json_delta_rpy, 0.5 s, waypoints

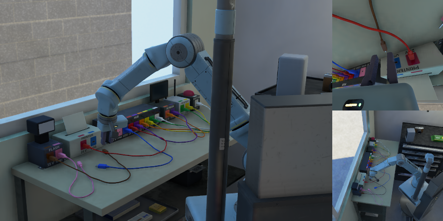R 430 463 56, 23 11 -97, -44 90 0, 21. Base. Camera -1134 526 651, 94 -17 -29, -18 -98 1

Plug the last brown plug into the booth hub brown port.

{"arm": {"position": {"x": 11.1, "y": 3.3, "z": -42.0}, "rotation": {"roll": 0.0, "pitch": 0.0, "yaw": -0.4}}}
